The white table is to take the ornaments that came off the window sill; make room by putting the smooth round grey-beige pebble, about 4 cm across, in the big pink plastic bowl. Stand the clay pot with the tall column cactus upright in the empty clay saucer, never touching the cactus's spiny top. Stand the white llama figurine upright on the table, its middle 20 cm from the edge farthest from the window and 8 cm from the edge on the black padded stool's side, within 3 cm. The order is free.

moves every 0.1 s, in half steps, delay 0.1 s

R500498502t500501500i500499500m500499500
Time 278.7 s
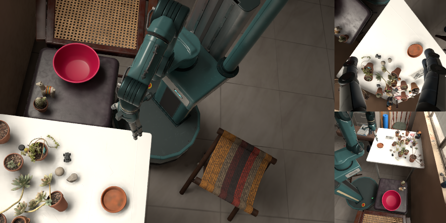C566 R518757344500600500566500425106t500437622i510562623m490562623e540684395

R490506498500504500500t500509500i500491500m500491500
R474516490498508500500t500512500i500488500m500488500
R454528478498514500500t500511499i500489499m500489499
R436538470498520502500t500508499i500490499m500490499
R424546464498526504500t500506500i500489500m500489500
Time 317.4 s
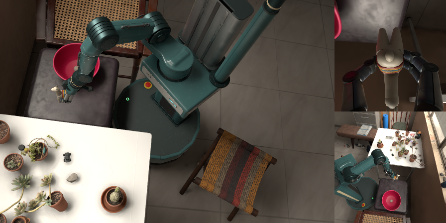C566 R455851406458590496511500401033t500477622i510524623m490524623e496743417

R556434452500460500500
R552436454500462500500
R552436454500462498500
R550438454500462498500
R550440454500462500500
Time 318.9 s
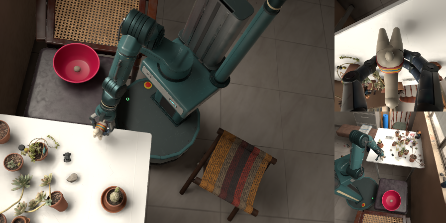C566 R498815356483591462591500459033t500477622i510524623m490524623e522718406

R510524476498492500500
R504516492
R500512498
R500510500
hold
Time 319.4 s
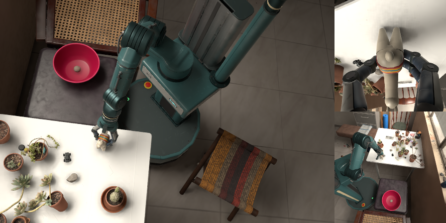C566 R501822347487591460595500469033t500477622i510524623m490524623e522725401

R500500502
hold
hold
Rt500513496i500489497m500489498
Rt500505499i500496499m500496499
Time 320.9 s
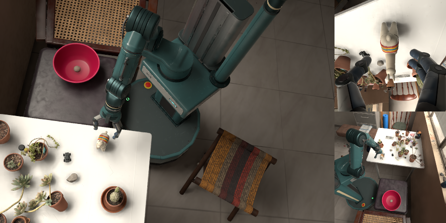C566 R504807353487591460595500468064t500460622i510539623m490539623e525714409

R502436510
R502458506
R500480502
hold
hold
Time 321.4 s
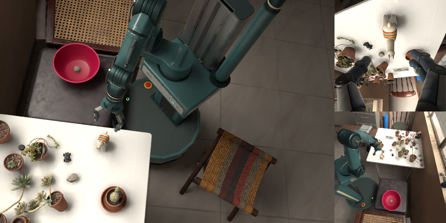C566 R504795355487591460595500468065t500460622i510539623m490539623e529708419

hold
hold
hold
hold
hold
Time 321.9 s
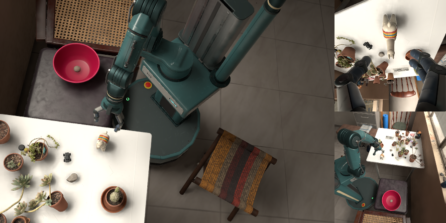C566 R504795354487591460595500468065t500460622i510539623m490539623e529708419

hold
hold
hold
hold
hold
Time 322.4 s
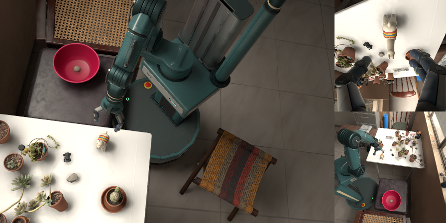C566 R504795354487591460595500468065t500460622i510539623m490539623e529708419

done
